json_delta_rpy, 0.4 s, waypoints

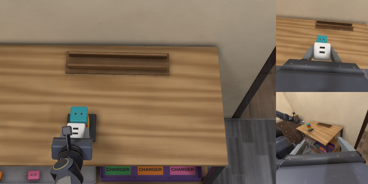R 306 -199 1061, 48 84 -25, 84 -52 -12, 110. L 361 527 949, 75 16 -65, 20 -98 -1, 54. Base. Camera -64 293 2265, 41 6 -91, 22 -98 4

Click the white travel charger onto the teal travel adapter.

{"right": {"position": {"x": 0.4, "y": 0.3, "z": -0.1}}, "left": {"position": {"x": 65.4, "y": 14.8, "z": -2.2}, "rotation": {"roll": 0.1, "pitch": -0.4, "yaw": 0.0}, "grip": 0.40}}
